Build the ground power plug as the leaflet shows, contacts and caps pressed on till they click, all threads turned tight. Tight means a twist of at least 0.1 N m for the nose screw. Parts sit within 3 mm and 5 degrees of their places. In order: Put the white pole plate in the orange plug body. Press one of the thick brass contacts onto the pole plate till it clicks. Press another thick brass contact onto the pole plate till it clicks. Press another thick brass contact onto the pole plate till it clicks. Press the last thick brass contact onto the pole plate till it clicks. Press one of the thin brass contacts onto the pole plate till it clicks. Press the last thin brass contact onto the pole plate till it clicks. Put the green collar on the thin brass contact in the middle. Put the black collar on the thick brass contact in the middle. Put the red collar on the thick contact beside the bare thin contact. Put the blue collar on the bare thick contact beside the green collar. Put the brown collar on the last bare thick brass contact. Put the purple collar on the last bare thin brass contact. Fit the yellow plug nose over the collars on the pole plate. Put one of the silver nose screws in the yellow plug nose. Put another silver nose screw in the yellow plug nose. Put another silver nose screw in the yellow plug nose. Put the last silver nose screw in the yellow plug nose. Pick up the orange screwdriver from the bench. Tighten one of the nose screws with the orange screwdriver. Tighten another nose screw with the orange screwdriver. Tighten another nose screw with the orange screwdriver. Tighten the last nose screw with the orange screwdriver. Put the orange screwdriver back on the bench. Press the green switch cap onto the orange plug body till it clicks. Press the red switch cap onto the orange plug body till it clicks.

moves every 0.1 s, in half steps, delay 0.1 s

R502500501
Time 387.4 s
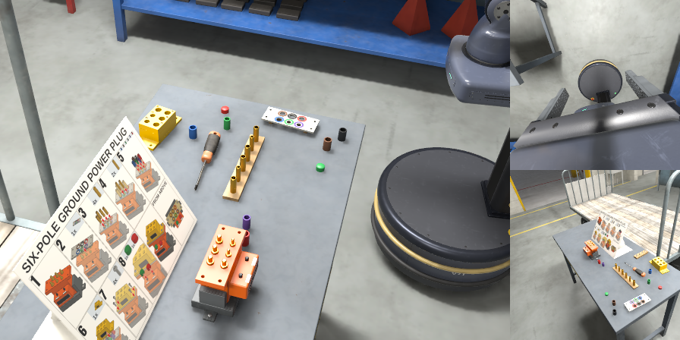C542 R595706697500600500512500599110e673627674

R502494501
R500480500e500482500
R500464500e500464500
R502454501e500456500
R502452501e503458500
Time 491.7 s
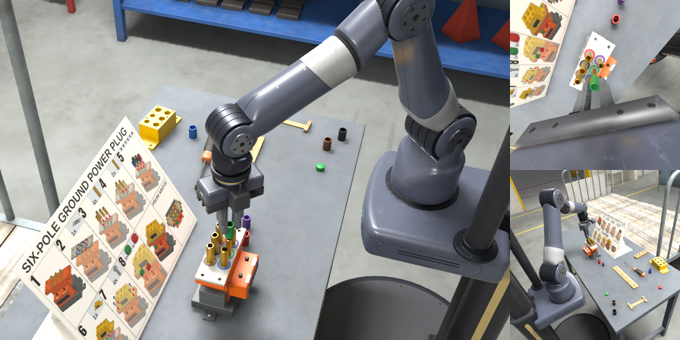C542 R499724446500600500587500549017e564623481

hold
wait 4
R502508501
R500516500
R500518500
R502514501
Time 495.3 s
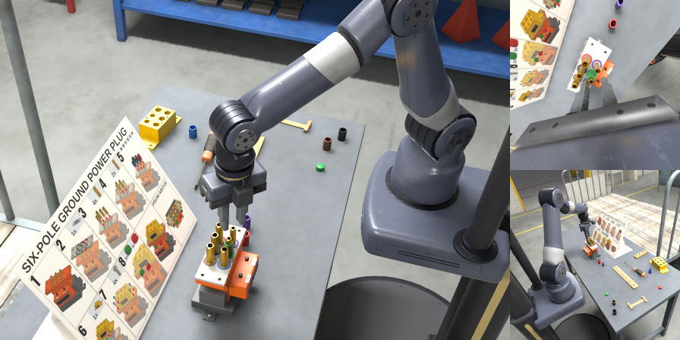C542 R500724449500600500587500549024e565622482

R550502590
R554514595
R552522597
R552524597
R552526594
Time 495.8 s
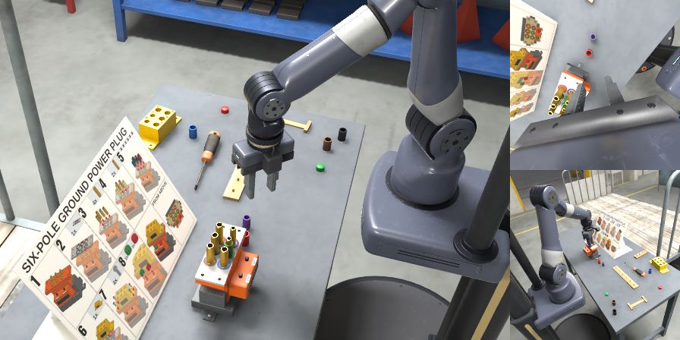C542 R515726475500600500587500549038e578615494

R552528594
R550528593
R550526593
R552526594
R552526597
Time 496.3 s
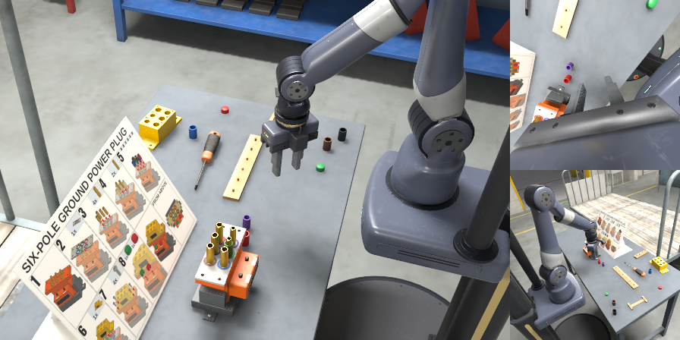C542 R529733500500600499587500549038e586613501

R551526596
R549528594
R549528594
R549526594
R551526596
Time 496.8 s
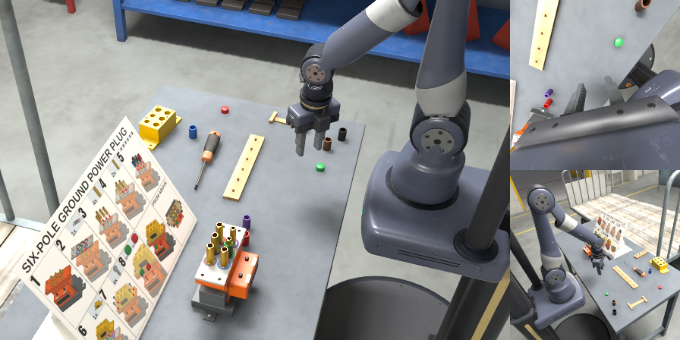C542 R544741525500600499587500549038e589612508

R551528596
R550528597
R550526597
R550526597
R551526596
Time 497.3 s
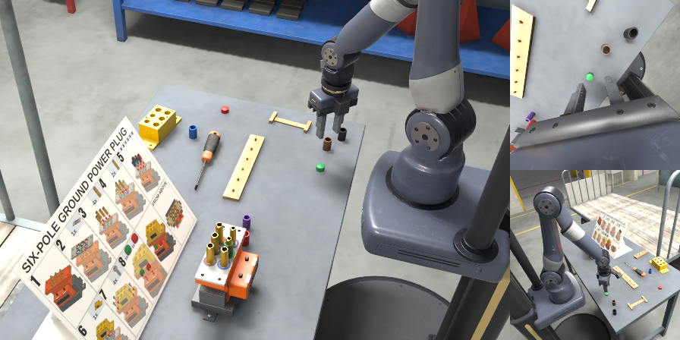C542 R558748550500600499587501549038e586614521

R549528594
R544528585
R536528569
R520526543
R507524518
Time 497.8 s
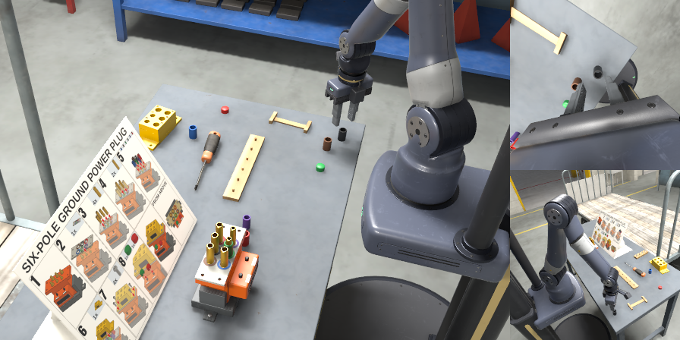C542 R570756571500600499587501549038e587620538

R501514506
hold
R500500500
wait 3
R500500497
hold
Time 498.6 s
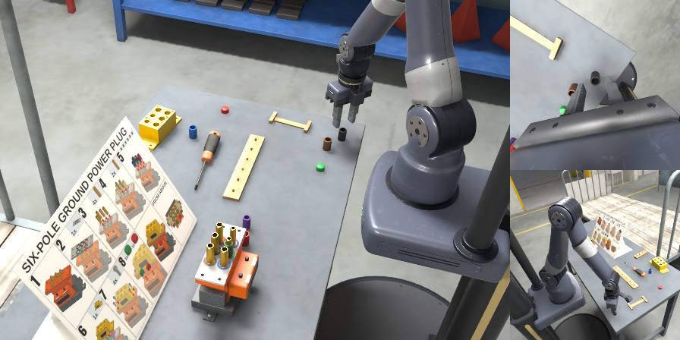C542 R570759573500600500587500549038e585622543

hold
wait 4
R501518498
R501534498
R502538501
R502530501
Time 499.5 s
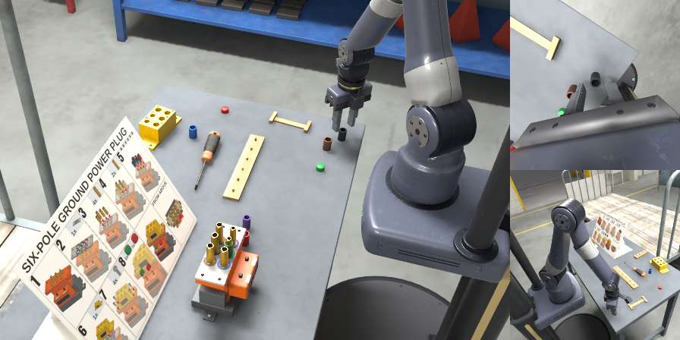C542 R570762572500600500587500549038e584624546

R500516500
R500504500
hold
R501500498500500500478
hold
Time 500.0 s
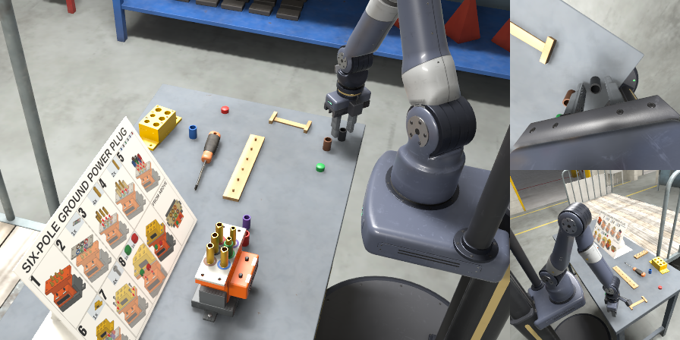C542 R570767572500600500587500549038e582627550

hold
hold
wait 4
R500484500
R498466496
R488450476
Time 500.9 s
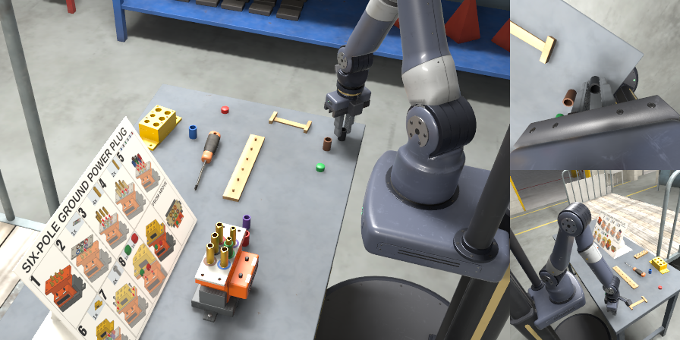C542 R570765572500600500587500549021e582626549

R473444452
R457450430
R449460414
R444466408
R444468405
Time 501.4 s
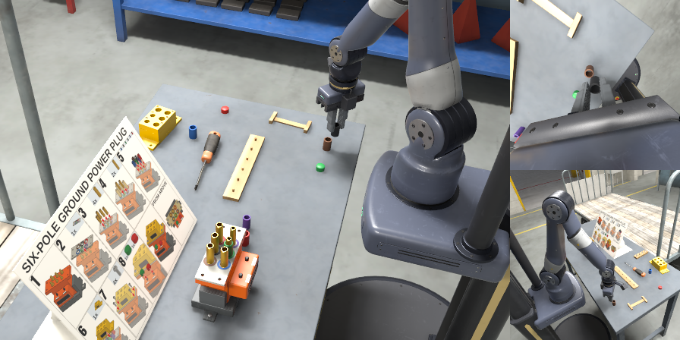C542 R562752558501600500587499549021e584617530

R442470407
R442472407
R444472405
R444470405
R442470407
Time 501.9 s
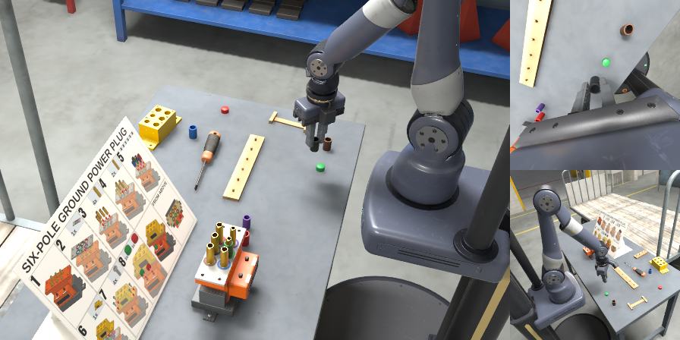C542 R546744533501600501587499549021e585613513

R442470407
R442470407
R442470407
R441470406
R441470406
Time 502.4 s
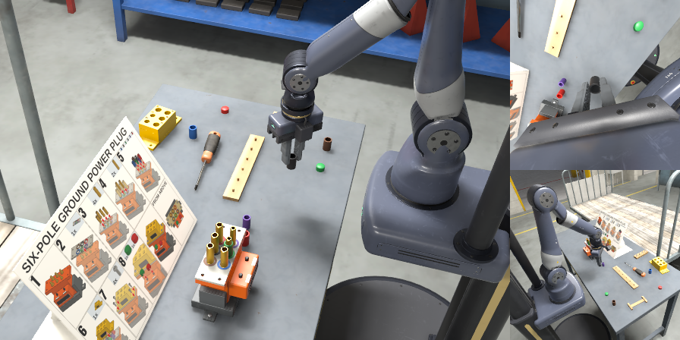C542 R530736508501600501587499549021e585613504

R442470407
R442470407
R443470410
R441470408
R442470407
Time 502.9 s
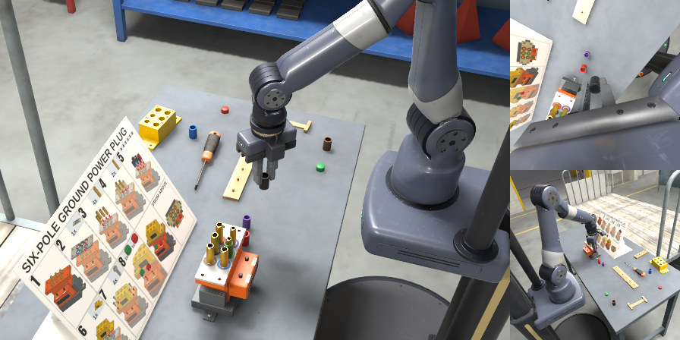C542 R516729485501600501587499549021e578615496

R442470407
R444474408
R446480409
R453490422
R462500437
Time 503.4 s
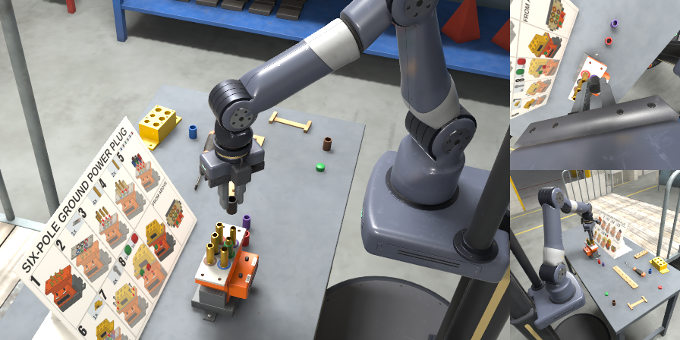C542 R499721460501600501587499549021e566621486

R478512463
R491520486
R500514497
R502504501
hold
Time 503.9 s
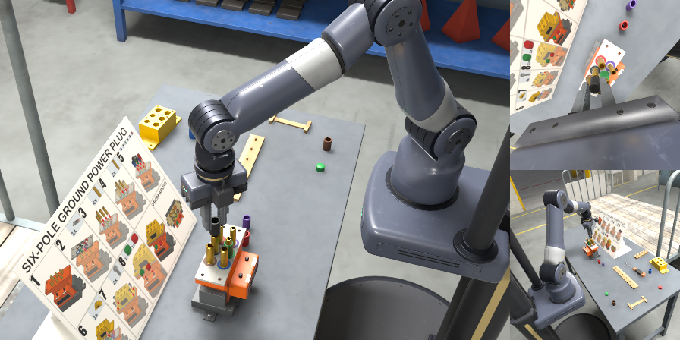C542 R492723448500600500587500549021e560626480

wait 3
R502498504
hold
R503498502
hold
hold
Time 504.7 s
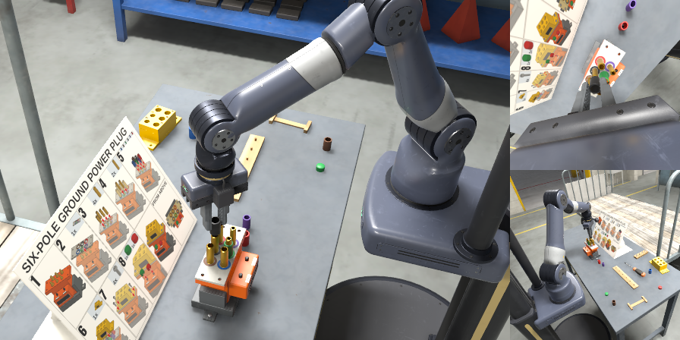C542 R492724448500600500587500549021e560626481

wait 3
R500506503
R500514503
R500518503
R502516501
R503508502
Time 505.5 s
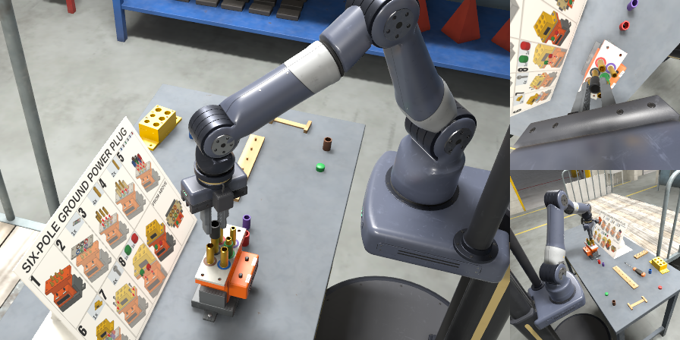C542 R492726448500600500587500549021e559627480

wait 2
R502498501
R502500501
R502512501
R502528501
R502536501
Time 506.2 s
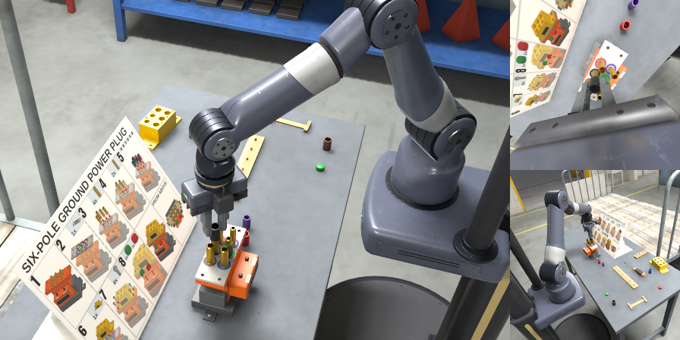C542 R492728448500600500587500549021e558627480

R502538501
R502528501
R502516501
R502506501
hold
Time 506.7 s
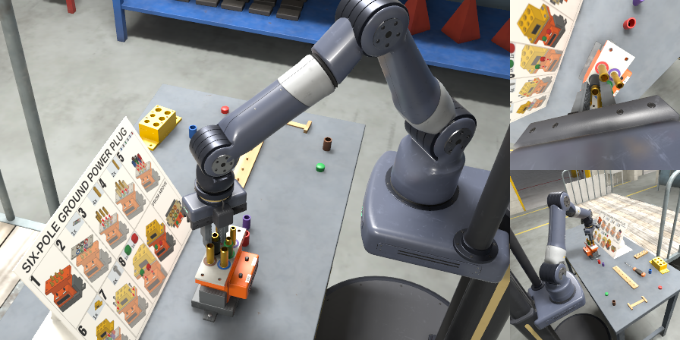C542 R492737448500600500587500549021e555630478

hold
R500498503500500500510
R500498503500500500507
hold
hold
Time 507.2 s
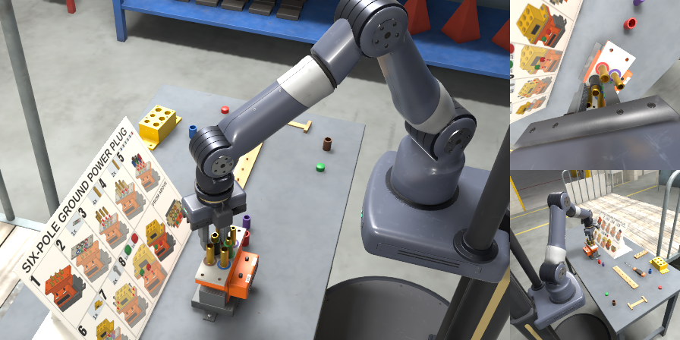C542 R492737448500600500587500549028e554630478

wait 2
R502486501
R503472502
R505452506
R508440513
R518452539
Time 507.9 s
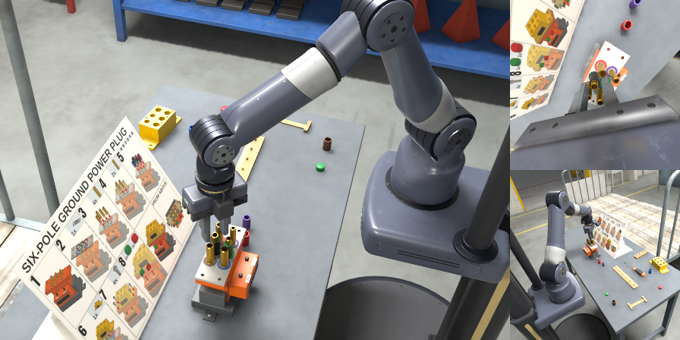C542 R492730449500600500587500549028e557628479

R530478563500500500511
R537504580
R539524584
R535550574
R528574559
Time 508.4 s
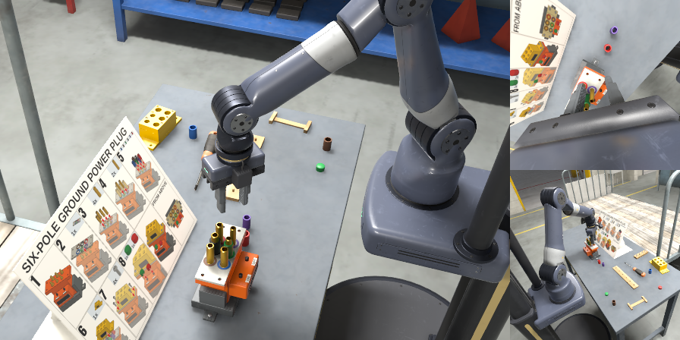C542 R501730467500600500587500549039e565621488

R521588548
R517590540
R513582530
R512570521
R508548513
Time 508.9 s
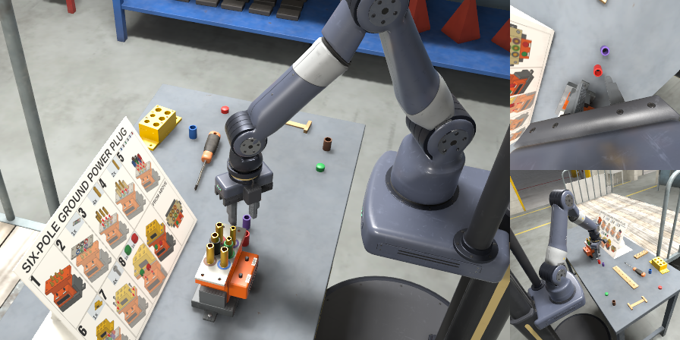C542 R506753478501600500587500549039e557626490

R504528505
R502512501
R502502501
hold
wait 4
R503516502
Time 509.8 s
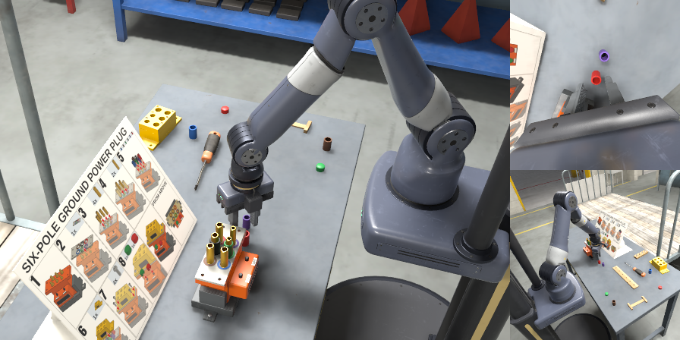C542 R506758479500600500587500549039e552629490

R504534505
R502538504
R502530501
R502516501
hold
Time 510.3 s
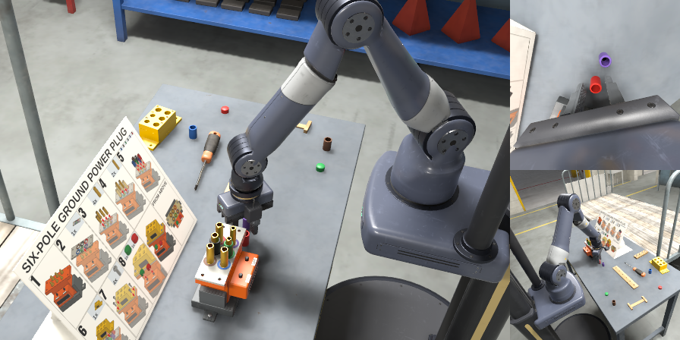C542 R507766479501600500587499549039e547633489

hold
R502498501500500500478
hold
hold
hold
hold
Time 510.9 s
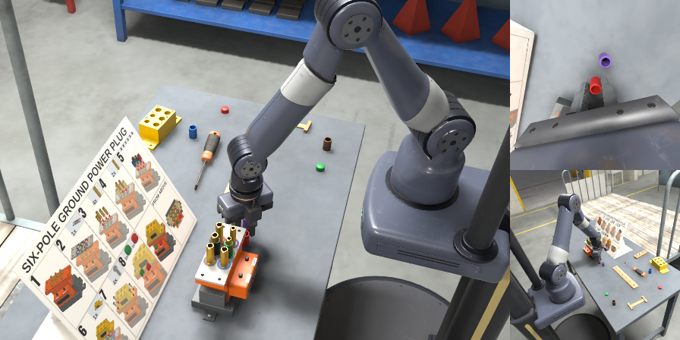C542 R507766479501600500587499549025e547634489

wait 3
R502484501
R502466501
R498438493
R493414482
R488400476
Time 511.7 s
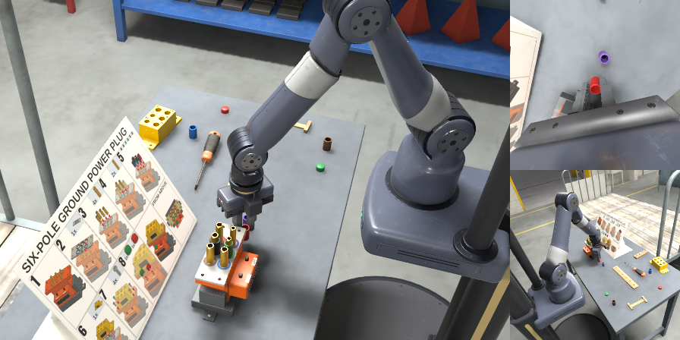C542 R506759478500600500587500549021e551630489

R486396472
R484398465
R478404459
R472414447
R468426439
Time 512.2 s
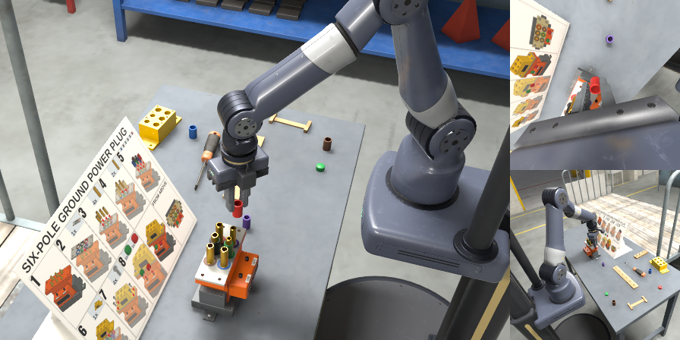C542 R501732469500600500587500549021e565621490

R469452442
R474478451
R484504471
R494516488
R500512500
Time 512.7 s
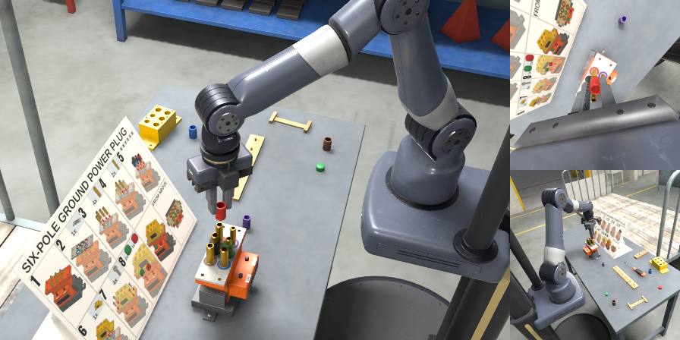C542 R494722456501600500587499549021e563623485

R500504503
hold
hold
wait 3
R503506502
R503514502
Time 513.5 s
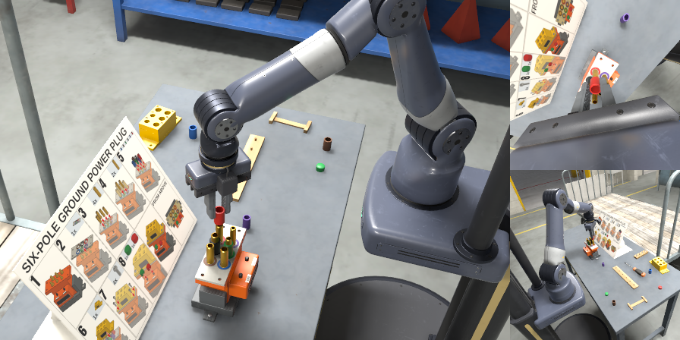C542 R493724455501600500587499549021e562624484

R502518501
R502516501
R502508501
hold
hold
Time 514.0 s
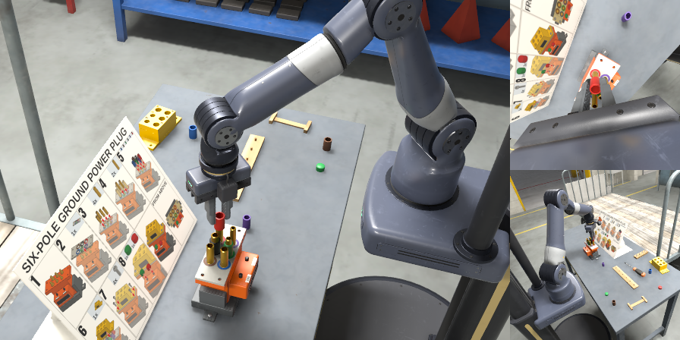C542 R493728455501600500587499549021e560625483

R502512501
R500528503
R500538503
R503538502
R503528502
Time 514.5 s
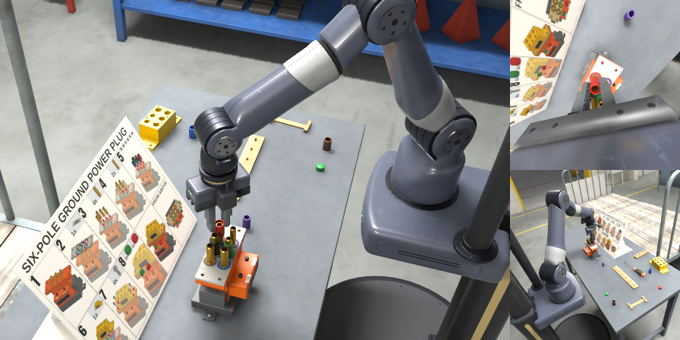C542 R493734455501600500587499549021e558627483

R502516501
R502506501
hold
R502500501
hold
R502500501500500500510
R500500503500500500507
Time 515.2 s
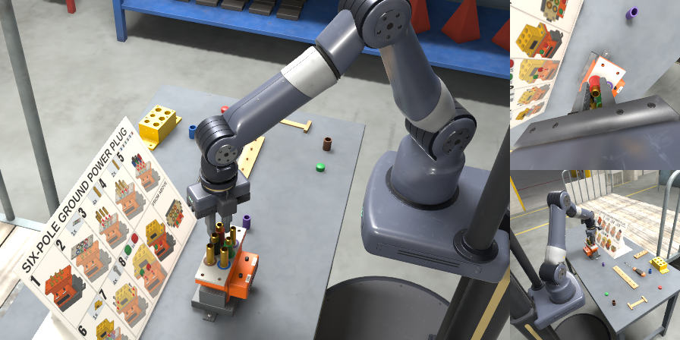C542 R493737455501600500587499549021e556628482

hold
hold
hold
hold
R503484502
R503468502
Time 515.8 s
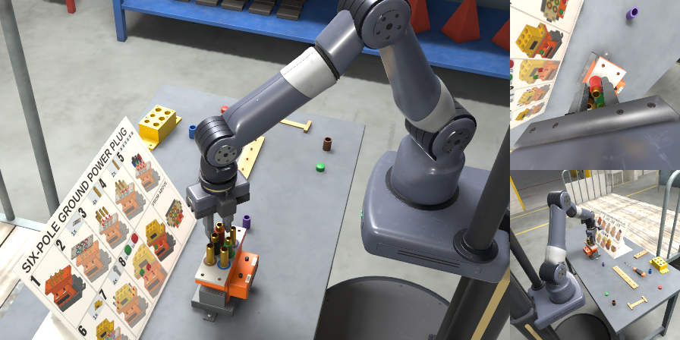C542 R493737455501600500587499549028e556628482

R501456508
R498454519
R491474548
R484500578498500499511
R481518598
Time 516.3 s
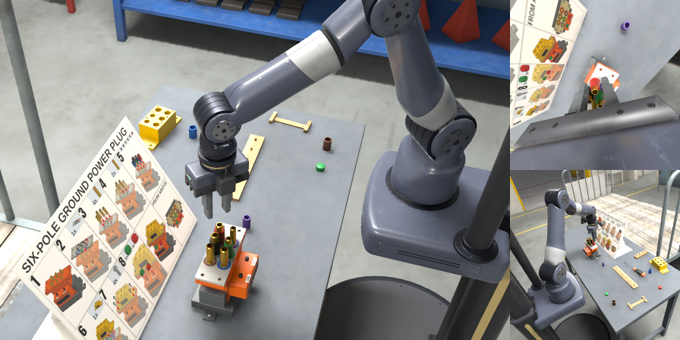C542 R492729463501600500587499549028e560625486

R481524606
R480526607
R480526607502500501500
R481524606
R479524604
